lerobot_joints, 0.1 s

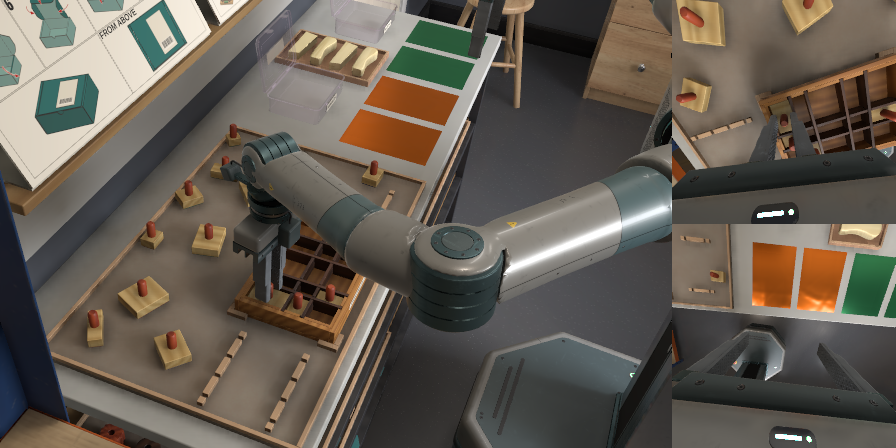R joints 106 45 -84 122 -71 98 -101, 482 -202 261, 0 0 -100, 0 -100 0, 128. L joints 89 59 -96 89 89 -83 23, 626 449 58, 0 0 -100, -13 -99 0, 24. Torso joints 636. Base. Camera 251 1202 953, 25 -70 -66, -91 -40 8
{"right_j1.pos": 105.8, "right_j2.pos": 45.3, "right_j3.pos": -84.2, "right_j4.pos": 121.9, "right_j5.pos": -71.4, "right_j6.pos": 98.3, "right_j7.pos": -101.4, "right_grip.pos": 100, "left_j1.pos": 88.9, "left_j2.pos": 58.9, "left_j3.pos": -96.4, "left_j4.pos": 89.5, "left_j5.pos": 89.4, "left_j6.pos": -82.7, "left_j7.pos": 23.4, "left_grip.pos": 18, "t1.pos": 635.5, "forward.pos": 0.0, "left.pos": 0.0, "turn_left.pos": 0.0}

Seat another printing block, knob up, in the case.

{"right_j1.pos": 105.9, "right_j2.pos": 45.3, "right_j3.pos": -84.2, "right_j4.pos": 121.9, "right_j5.pos": -71.4, "right_j6.pos": 98.3, "right_j7.pos": -101.4, "right_grip.pos": 100, "left_j1.pos": 90.4, "left_j2.pos": 59.5, "left_j3.pos": -95.4, "left_j4.pos": 89.3, "left_j5.pos": 90.1, "left_j6.pos": -84.3, "left_j7.pos": 22.6, "left_grip.pos": 18, "t1.pos": 635.6, "forward.pos": 0.0, "left.pos": 0.0, "turn_left.pos": 0.0}
